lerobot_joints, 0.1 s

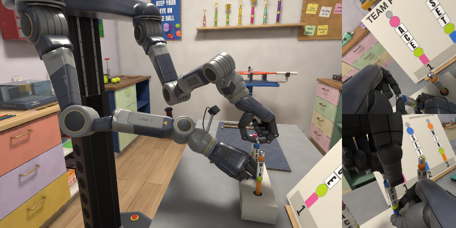R joints -7 30 -39 56 -29 -26 110, 631 87 77, 38 65 -66, 91 -40 14, 0, tips 15 36 124, 16 56 125, 6 45 63, -10 43 56, -22 41 51. L joints -12 43 -13 66 -19 -83 49, 631 91 159, 1 0 -100, -89 -45 -1, 2, tips 18 -34 106, 19 -57 109, 7 -45 78, -10 -41 70, -21 -39 63. Torso joints 667. Base. Camera 826 -493 412, -64 72 -28, 75 66 -2
{"right_j1.pos": -7.3, "right_j2.pos": 29.6, "right_j3.pos": -38.7, "right_j4.pos": 56.0, "right_j5.pos": -29.3, "right_j6.pos": -25.7, "right_j7.pos": 109.6, "right_grip.pos": 0, "right_thumb_x.pos": 15.4, "right_thumb_y.pos": 36.2, "right_thumb_z.pos": 124.1, "right_index_x.pos": 16.0, "right_index_y.pos": 56.1, "right_index_z.pos": 125.2, "right_middle_x.pos": 6.5, "right_middle_y.pos": 45.1, "right_middle_z.pos": 62.7, "right_ring_x.pos": -10.0, "right_ring_y.pos": 43.0, "right_ring_z.pos": 55.9, "right_little_x.pos": -21.6, "right_little_y.pos": 41.3, "right_little_z.pos": 51.0, "left_j1.pos": -12.4, "left_j2.pos": 42.7, "left_j3.pos": -13.0, "left_j4.pos": 66.4, "left_j5.pos": -19.4, "left_j6.pos": -83.4, "left_j7.pos": 48.8, "left_grip.pos": 2, "left_thumb_x.pos": 17.8, "left_thumb_y.pos": -33.7, "left_thumb_z.pos": 106.4, "left_index_x.pos": 18.7, "left_index_y.pos": -57.4, "left_index_z.pos": 108.7, "left_middle_x.pos": 6.6, "left_middle_y.pos": -44.5, "left_middle_z.pos": 78.5, "left_ring_x.pos": -9.6, "left_ring_y.pos": -40.8, "left_ring_z.pos": 69.7, "left_little_x.pos": -21.5, "left_little_y.pos": -39.3, "left_little_z.pos": 63.0, "t1.pos": 667.2, "forward.pos": 0.0, "left.pos": 0.0, "turn_left.pos": 0.0}

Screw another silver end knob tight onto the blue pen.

{"right_j1.pos": -7.2, "right_j2.pos": 29.6, "right_j3.pos": -38.7, "right_j4.pos": 56.1, "right_j5.pos": -29.3, "right_j6.pos": -25.8, "right_j7.pos": 109.5, "right_grip.pos": 0, "right_thumb_x.pos": 16.0, "right_thumb_y.pos": 51.2, "right_thumb_z.pos": 119.1, "right_index_x.pos": 19.1, "right_index_y.pos": 39.7, "right_index_z.pos": 118.0, "right_middle_x.pos": 6.5, "right_middle_y.pos": 45.1, "right_middle_z.pos": 62.7, "right_ring_x.pos": -10.1, "right_ring_y.pos": 43.3, "right_ring_z.pos": 55.7, "right_little_x.pos": -20.9, "right_little_y.pos": 40.4, "right_little_z.pos": 51.7, "left_j1.pos": -12.4, "left_j2.pos": 42.7, "left_j3.pos": -13.0, "left_j4.pos": 66.4, "left_j5.pos": -19.4, "left_j6.pos": -83.4, "left_j7.pos": 48.8, "left_grip.pos": 0, "left_thumb_x.pos": 14.8, "left_thumb_y.pos": -36.2, "left_thumb_z.pos": 105.9, "left_index_x.pos": 20.7, "left_index_y.pos": -54.4, "left_index_z.pos": 107.7, "left_middle_x.pos": 6.6, "left_middle_y.pos": -44.6, "left_middle_z.pos": 77.7, "left_ring_x.pos": -9.6, "left_ring_y.pos": -40.8, "left_ring_z.pos": 69.9, "left_little_x.pos": -20.6, "left_little_y.pos": -39.4, "left_little_z.pos": 62.5, "t1.pos": 667.2, "forward.pos": 0.1, "left.pos": 0.0, "turn_left.pos": 0.0}
